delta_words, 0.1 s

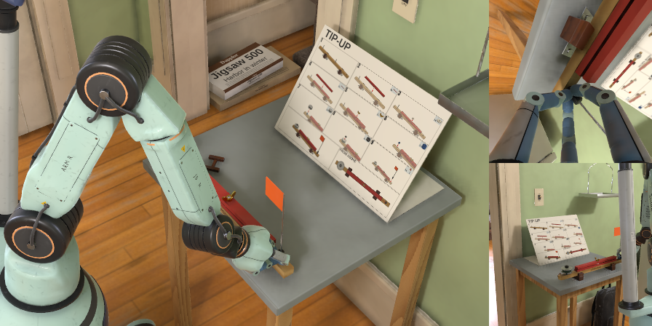R 72 1209 1007, 53 75 39, 61 -66 43, 3, tips 0 -5 142, 12 1 145, -11 2 145. Base. Camera 1274, 0 68 73, 100 0 0

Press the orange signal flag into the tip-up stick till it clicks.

R right 1 up 6 tipaway 0 close 3t500506496i481497490m519497489
